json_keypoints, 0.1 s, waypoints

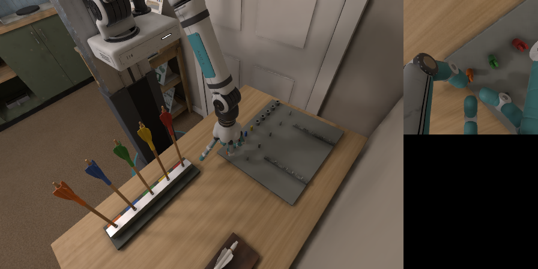R 575 16 52, 0 0 -100, 100 -2 0, 22, tips 0 -19 132, 112 -36 130, 12 15 133, -11 15 133, -111 -36 131. Base. Camera 889 -358 718, -50 41 -76, 72 68 -11
{"arm": {"points": [575.0, 16.3, 171.9, 553.8, 16.8, 51.9, 595.8, 16.0, 51.8], "thumb": [0.0, -18.6, 132.4], "index": [111.6, -35.9, 130.4], "middle": [11.6, 15.3, 132.9], "ring": [-11.3, 15.5, 132.7], "little": [-111.1, -36.0, 130.8]}, "base": [0.0, 0.0, 0.000]}

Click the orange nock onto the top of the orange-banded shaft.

{"arm": {"points": [575.9, 14.6, 153.1, 553.9, 15.8, 33.2, 596.4, 14.5, 33.0], "thumb": [0.0, -18.6, 132.5], "index": [112.4, -36.0, 129.4], "middle": [11.6, 15.4, 132.8], "ring": [-11.7, 14.9, 132.8], "little": [-113.3, -37.1, 128.6]}, "base": [-0.1, -0.7, 0.000]}
